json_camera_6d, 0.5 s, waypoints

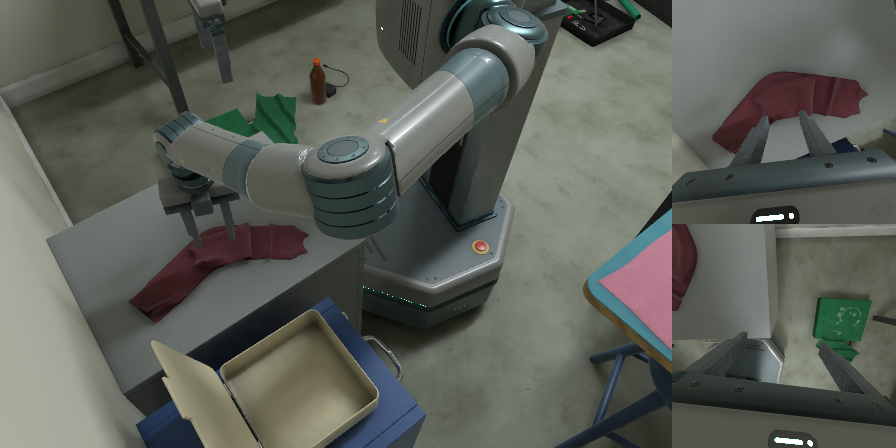R -264 -363 1146, 2 59 80, -45 -71 54, 128. L -237 24 1017, 0 60 80, 96 -22 17, 53. Base. Camera 893, -2 -59 -81
{"right": {"position": [-0.264, -0.363, 1.146], "rotation": [-0.892, 0.373, -0.257, -0.453, -0.713, 0.535], "gripper": 0.128}, "left": {"position": [-0.237, 0.024, 1.017], "rotation": [-0.279, -0.771, 0.573, 0.960, -0.223, 0.168], "gripper": 0.053}, "base": [0.000, 0.000, 0.000]}

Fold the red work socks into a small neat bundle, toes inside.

{"right": {"position": [-0.264, -0.362, 1.146], "rotation": [-0.892, 0.373, -0.258, -0.453, -0.714, 0.534], "gripper": 0.128}, "left": {"position": [-0.063, -0.008, 1.035], "rotation": [0.022, -0.804, 0.595, 0.999, 0.036, 0.011], "gripper": 0.061}, "base": [0.000, 0.000, 0.000]}
